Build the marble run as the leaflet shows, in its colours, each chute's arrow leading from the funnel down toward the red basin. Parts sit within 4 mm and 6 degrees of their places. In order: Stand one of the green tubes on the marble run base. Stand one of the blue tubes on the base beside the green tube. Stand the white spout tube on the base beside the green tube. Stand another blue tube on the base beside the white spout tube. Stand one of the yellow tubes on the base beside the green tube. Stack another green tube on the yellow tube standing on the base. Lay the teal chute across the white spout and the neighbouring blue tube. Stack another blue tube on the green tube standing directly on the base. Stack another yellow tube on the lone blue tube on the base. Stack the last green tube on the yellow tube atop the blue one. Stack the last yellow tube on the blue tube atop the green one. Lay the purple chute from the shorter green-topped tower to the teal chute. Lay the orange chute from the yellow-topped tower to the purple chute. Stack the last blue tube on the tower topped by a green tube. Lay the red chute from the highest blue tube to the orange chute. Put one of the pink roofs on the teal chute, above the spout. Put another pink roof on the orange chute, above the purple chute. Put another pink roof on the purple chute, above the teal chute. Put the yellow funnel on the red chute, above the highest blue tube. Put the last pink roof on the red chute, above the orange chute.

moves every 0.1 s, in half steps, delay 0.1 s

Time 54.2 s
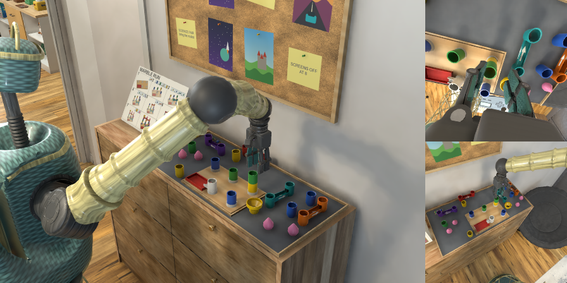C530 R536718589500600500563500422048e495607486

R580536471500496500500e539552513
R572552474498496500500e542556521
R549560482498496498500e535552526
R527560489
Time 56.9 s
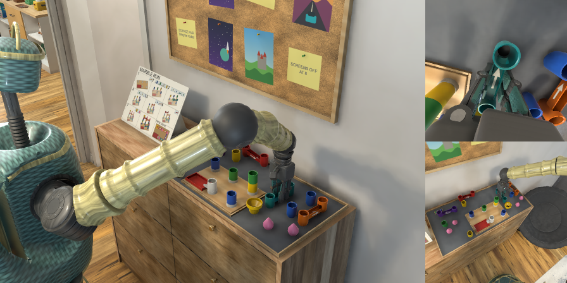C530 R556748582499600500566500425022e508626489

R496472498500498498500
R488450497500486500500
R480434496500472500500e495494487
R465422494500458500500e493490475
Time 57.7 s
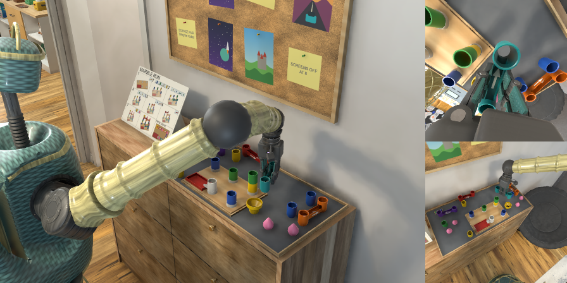C530 R543723579501600500595499468022e503618475

R416456482500426502500e498504468
R408468481500426502500e501508472
R402482480500426502500e503510476
R404500480498432502500e506514485
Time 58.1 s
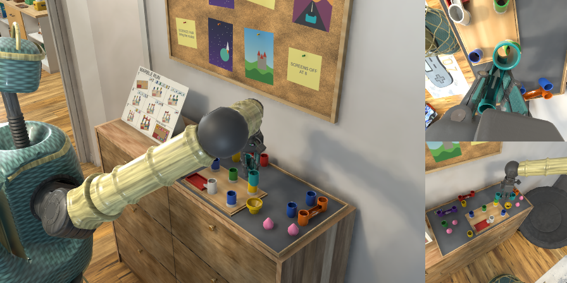C530 R524714575501600500597499524022e500617462

R410518481498442502500e511518495
R425532485500454502500
R443538487500468502500
R463532491500480502500
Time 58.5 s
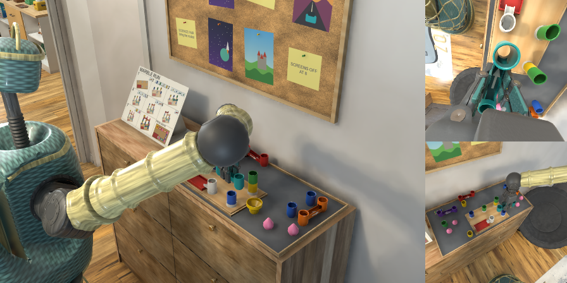C530 R506719572500600500580500561022e500619457

R478522495500488502500
R488510497
hold
hold
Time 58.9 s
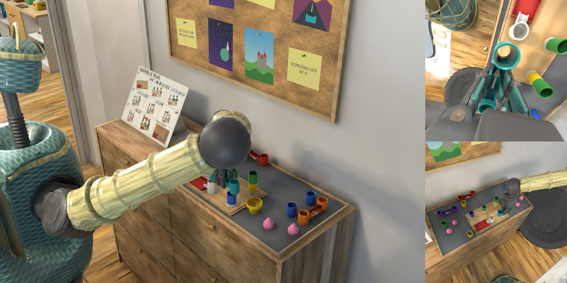C530 R502722571499600500575501567022e501620457

R498500500
hold
hold
hold
R495490509
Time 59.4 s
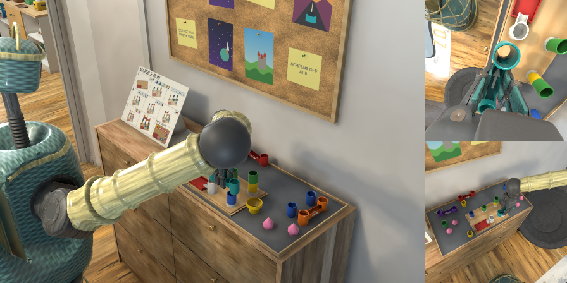C530 R503722571499600500575501566022e501620457

R493482521
R491480539500500498500
R488488551e508492567
R488520547e516506570
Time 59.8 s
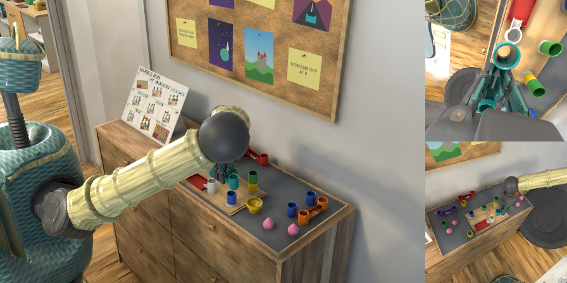C530 R501719577500600500575500566022e501617465

R492554531e522518565
R496564514e522524551
R498556504
R496540498
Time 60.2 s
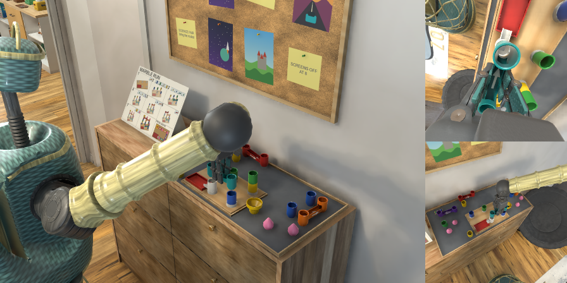C530 R500728583500600499575500566022e503619472

R496524498
R498518498
R498514498
hold
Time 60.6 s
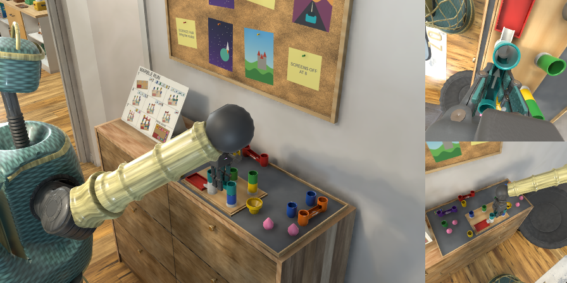C530 R500734583500600500575500566022e505621475

hold
R498504498500500500522
R498500498
hold
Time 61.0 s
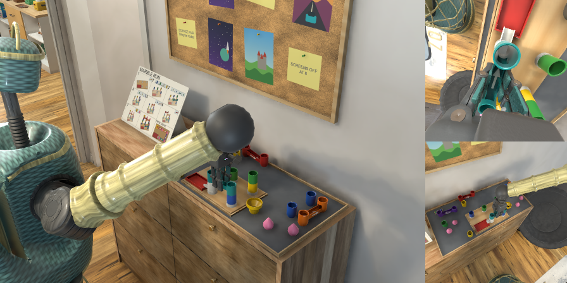C530 R500734583500600500575500567027e505621475

R498496498
R498486500
R500472500
R509448495e499498492
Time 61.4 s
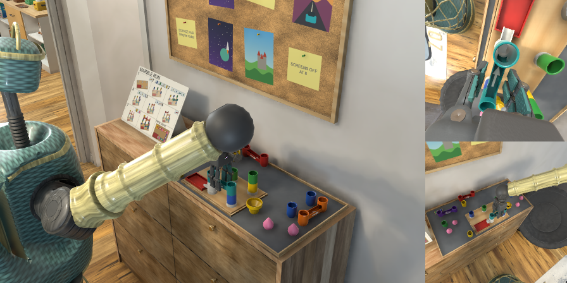C530 R501731583500600500575500566044e504619474

R522430489500500500511e497498477
R547436479e499504472
R572454470e506516470
R591478465e513526475
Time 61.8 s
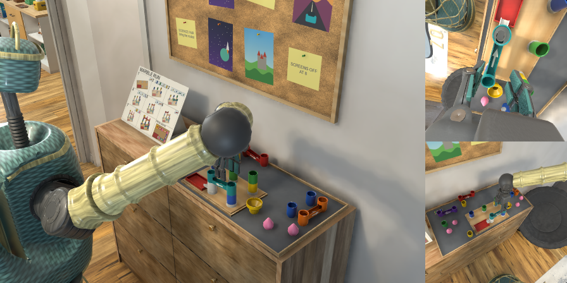C530 R508719580500600500575500567055e502619466

R595498461e516532482
R595512461e519534490
R593522463e521536496
R593530463e522536503
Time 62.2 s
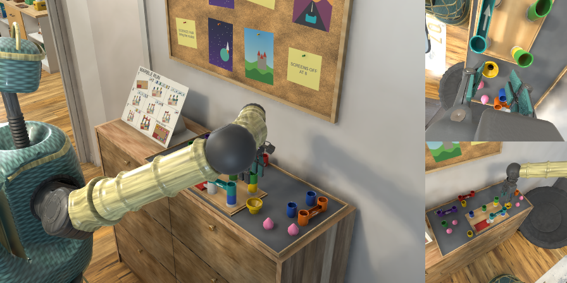C530 R532719571499600500575500567055e505627456

R591536463e521536509
R589540464e523536513
R585544466e522536517
R574544469e522534521
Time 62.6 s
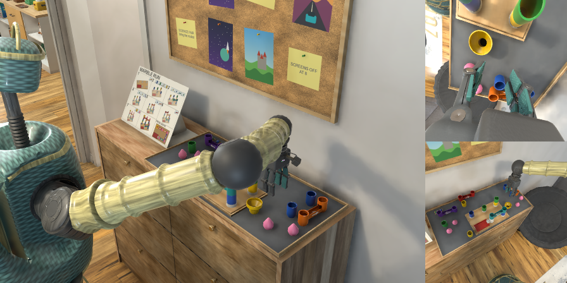C530 R550726564499600500575501566055e508633454

R559544475e519532523
R538534484
R519522490
R506510497
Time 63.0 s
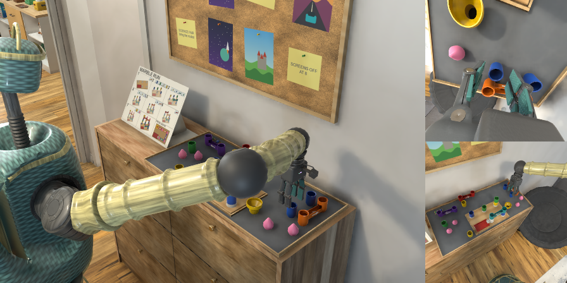C530 R563735560499600500575501566055e511639454

hold
R496500500
hold
hold
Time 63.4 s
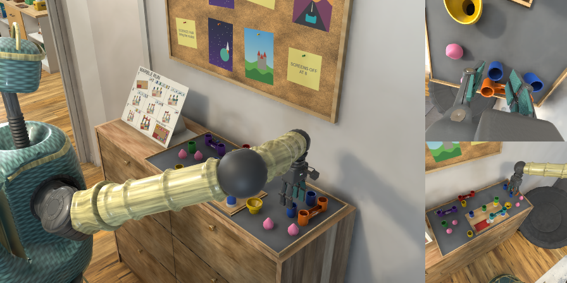C530 R563736559500600500575500566055e511639455

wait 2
R498500500
R498502500
R496512498
R496526498
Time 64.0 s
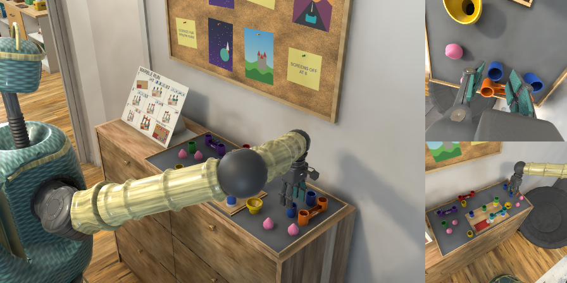C530 R563736559500600500575500566055e511639455

R496540498
R496546500
R496536500
R496520500500500498460e512518520
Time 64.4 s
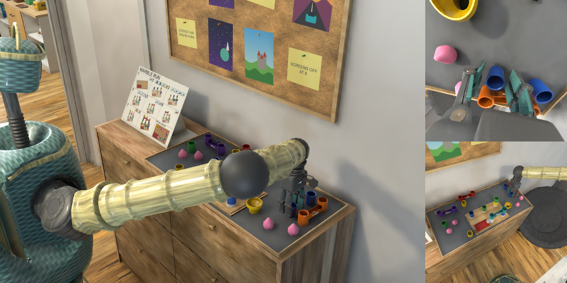C530 R563745559500600500575500566055e512641456

R496508498500500498460e510516517
R496504498500500500460e508510519
R496502500500500500461e508506521
Re506502521
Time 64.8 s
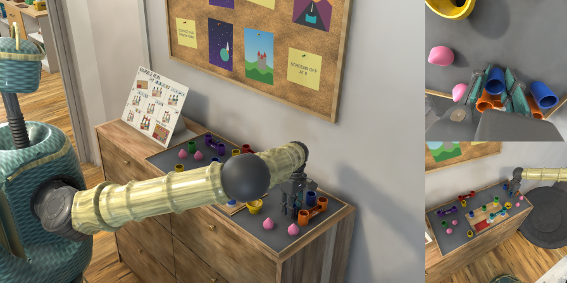C530 R563747559500600500575500566033e513643456

hold
hold
hold
R498488500
R496474500
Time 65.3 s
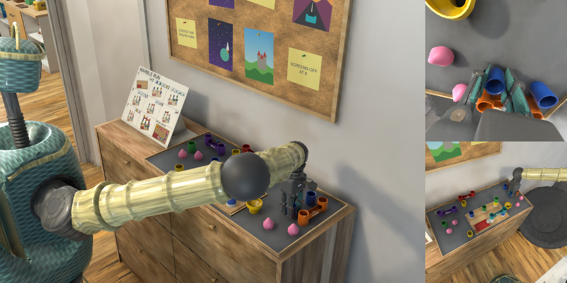C530 R563747559500600500575500566033e513643456

R491448505
R484428514e496480518
R468422528
R455428543
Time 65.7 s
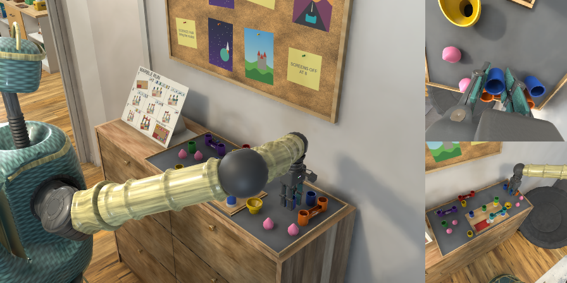C530 R561736561501600500575500567033e511639455

R445440556
R438452563e497474560
R432464566e499478562
R432472566e498478568
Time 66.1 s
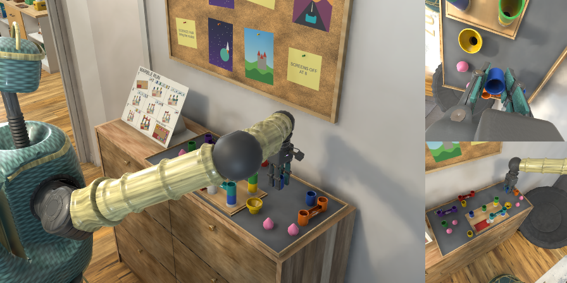C530 R550723572501600500575500566033e508630462

R429478568e497478574
R427486570e497482576
R427490572e496484580
R429496570e496488582
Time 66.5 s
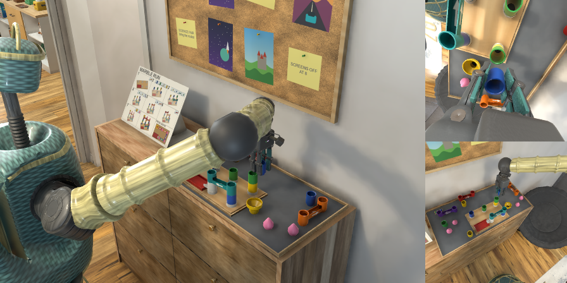C530 R535718587501600499575500566033e506624474

R429502570e496492582
R429506568e496496584
R436510561
R448514550
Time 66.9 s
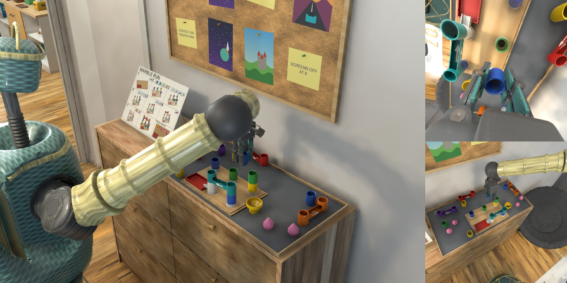C530 R520718603501600499575500566033e504619489

R464514532
R480512518
R491508505
hold
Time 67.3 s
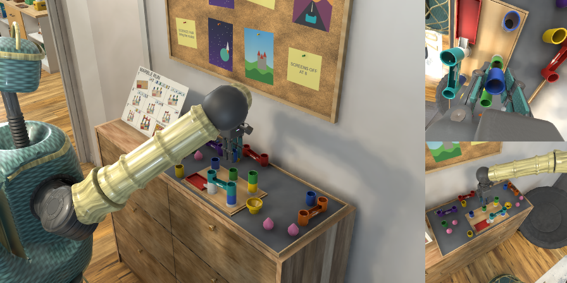C530 R511721611500600499575500566033e502618498

hold
hold
hold
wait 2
R500514498
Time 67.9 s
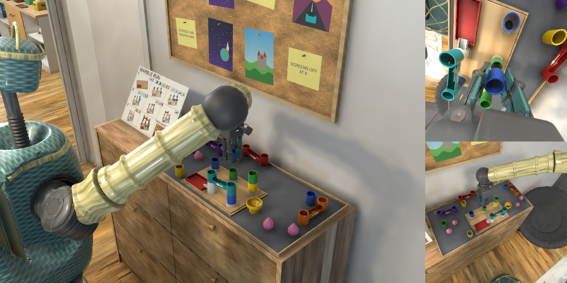C530 R511721612500600500575500567033e502618498

R500530498
R500542500e517534522
R500546500502500500500e519536524
R500538498
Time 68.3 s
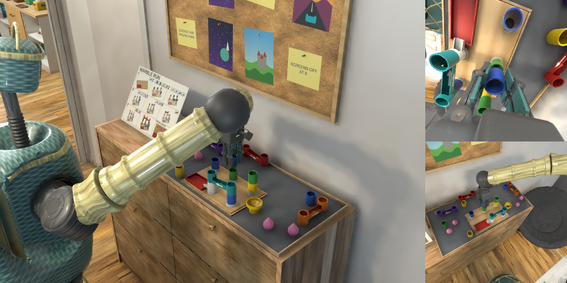C530 R512728612500600500575500567033e504621499

R498524498
R496516500
R498510500
R498506500
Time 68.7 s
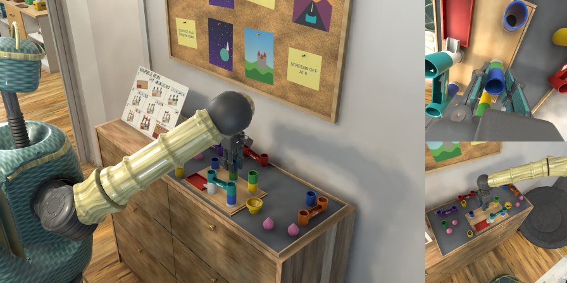C530 R512733612500600500575500567033e505623501

hold
hold
R498502498500500500522
R498500498
hold
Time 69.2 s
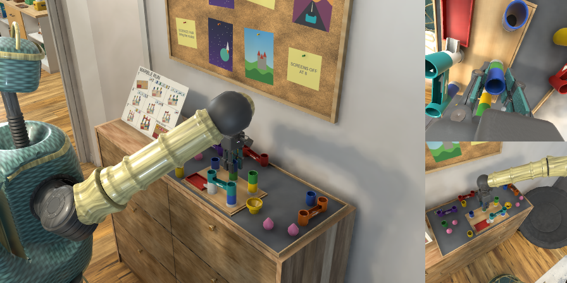C530 R512733611500600500575500567041e505623501

R498496500
R498488500
R498474500
R496456500
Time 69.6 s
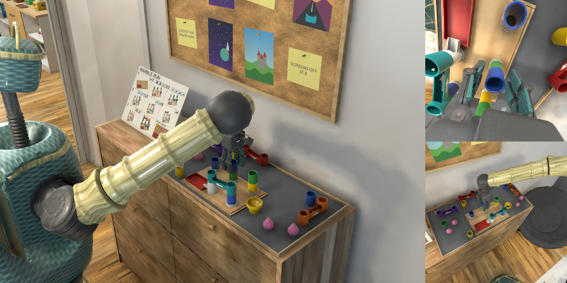C530 R512731612500600500575500567055e505623500

R492444499e496494502
R477450503e493494509
R457468509e489492523
R429488518e487490537
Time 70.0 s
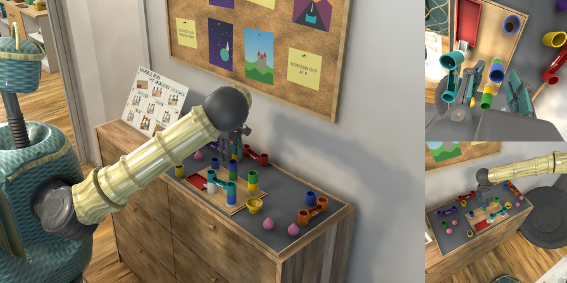C530 R509721612500600500575500566055e502619498

R411500523e486490549
R403512522e483492556
R403520522e483496560
R405526523e484500563
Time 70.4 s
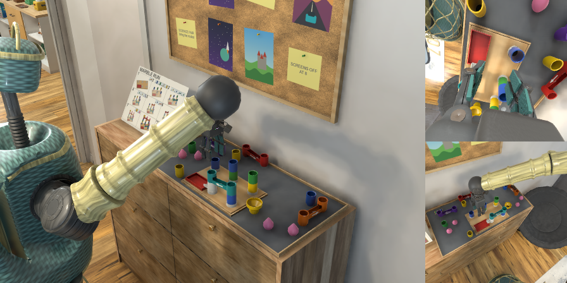C530 R490722617500600500575500566055e498614505

R407528521e484502565
R407532521e482504568
R409534521e482508568
R421534517e484512565
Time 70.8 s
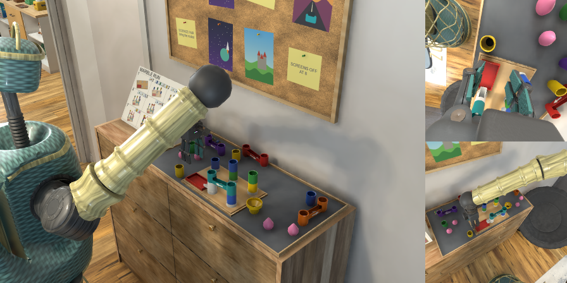C530 R469728622500600500575500567055e492611517

R436532514e487514557
R457526509e495516542
R475520503e503518529
hold
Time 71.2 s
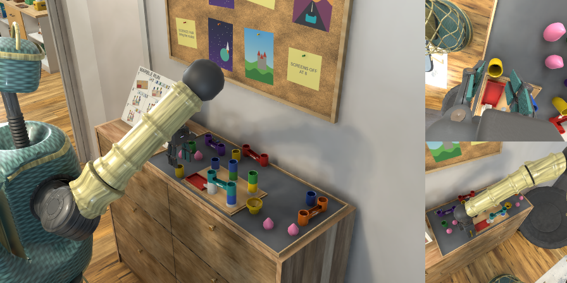C530 R457734625500600500575500567055e487610527

R496504498
hold
hold
hold
hold
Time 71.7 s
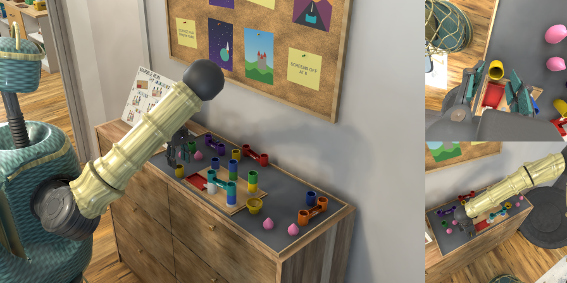C530 R457735625500600500575500567055e487610528

hold
R498512500
R496526502
R496542502
R496548500
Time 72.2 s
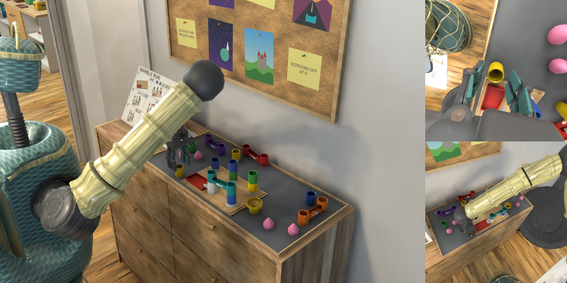C530 R457739625500600500575500567055e487611530

R496538500e511532526
R496524498500500500460e512528518
R498512498500500500460e511520511
R498504500500500498460e509516509
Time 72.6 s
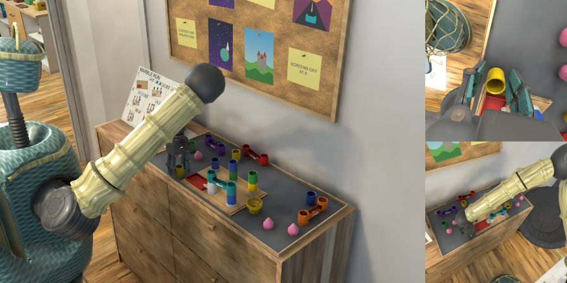C530 R456746625500600500575500566049e488615534

R498502500500500498461e507516509
Re507514507
hold
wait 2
R508494501500504500500
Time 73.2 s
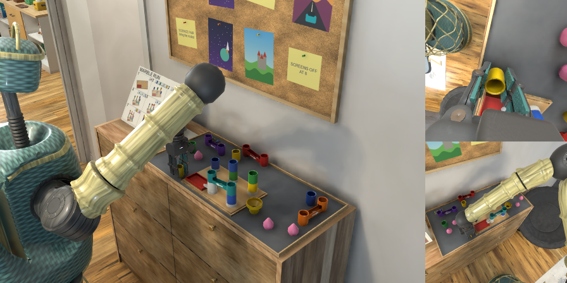C530 R456747625500600500575500566033e488615534

R520484502500510500500
R539468507500522500500
R555456511500538500500
R569446512500552500500
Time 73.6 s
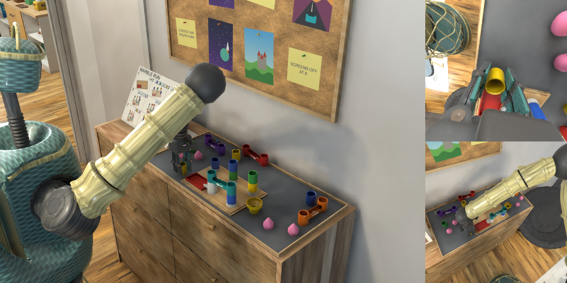C530 R462743626500600500580500559033e488614531

R581440514500564498500e500490484
R581440514500568498500
R579444516500564498500
R569452514500550498500
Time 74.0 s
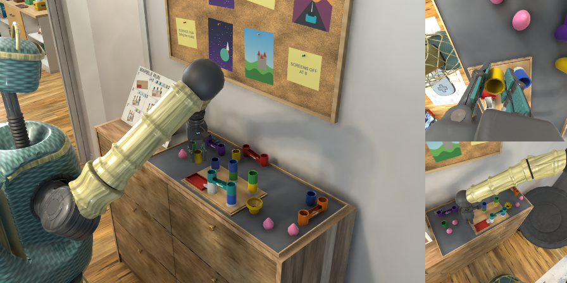C530 R479730629500600500599500517033e487609526

R555462511500536498500
R539476507500522500500
R526488503500512500500e513520512
R512496501
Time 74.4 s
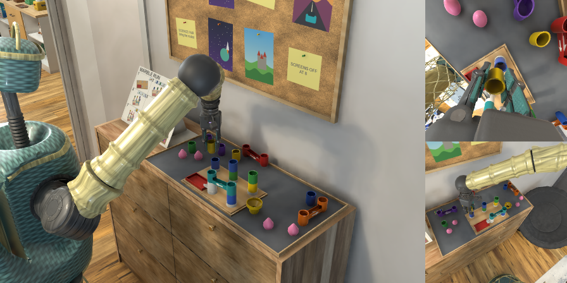C530 R492721632500600500599500488033e485606524

hold
hold
hold
hold
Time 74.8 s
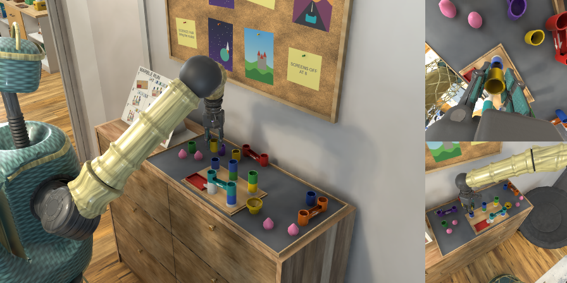C530 R493721633500600500599500485033e486606524

R498502498
hold
hold
R498514498
R500530498
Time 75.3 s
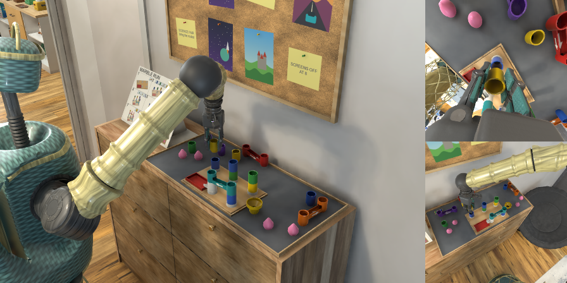C530 R493721632500600500599500486033e486606524

R500544498
R500546498
R498538498
R498524498e516528518
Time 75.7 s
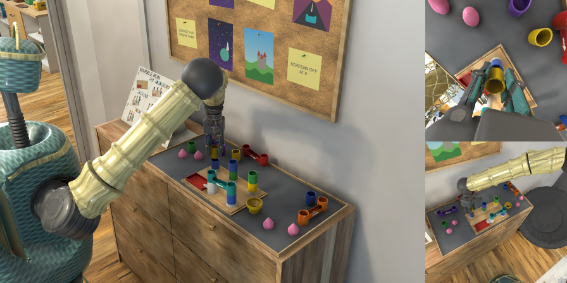C530 R494729632500600500599500486033e487609527

R498516498
R498512498
hold
R498506500
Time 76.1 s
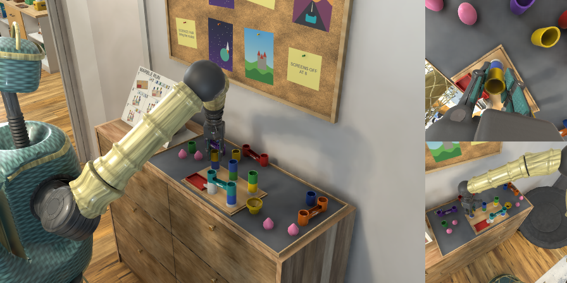C530 R494733632500600500599500486033e488611528

hold
hold
R498504498500500500522
R498500498
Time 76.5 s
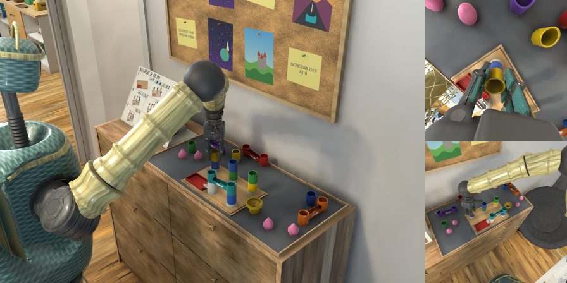C530 R494733632500600500599500486033e488611528

hold
R498498500
R498486500
R498472500
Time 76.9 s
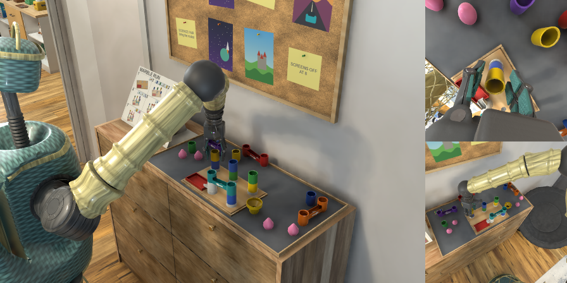C530 R494733632500600500599500486055e488611528

R498452500
R494440503e497496496
R481452522e494502517
R468472545e488512547
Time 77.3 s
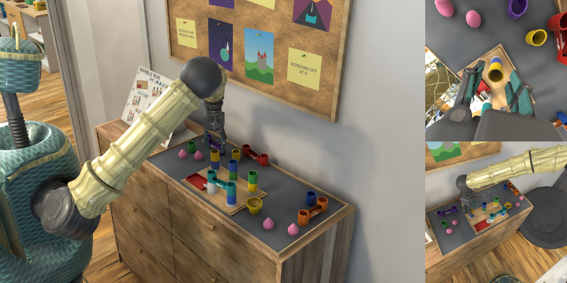C530 R493722633500600500599500486055e486607525

R456496567e483522573
R446512582e479534590
R443522586e476542596
R444528584e474546596
